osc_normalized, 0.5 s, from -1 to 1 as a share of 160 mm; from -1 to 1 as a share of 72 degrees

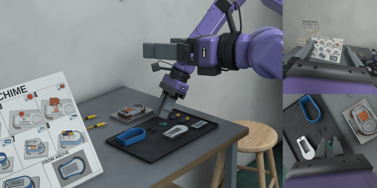R 545 -204 46, 42 27 -87, 54 -84 0, 23. L 472 325 426, 92 -39 -8, -40 -90 -17, 94. Base. Camera 375 1195 684, 15 -91 -37, -99 -15 -4

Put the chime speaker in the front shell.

[-0.002, 0.001, -0.116, 0.000, 0.000, 0.000, 0.51, 0.000, 0.000, 0.000, 0.000, 0.000, 0.000, -1.00, 0.000, 0.000, 0.000]
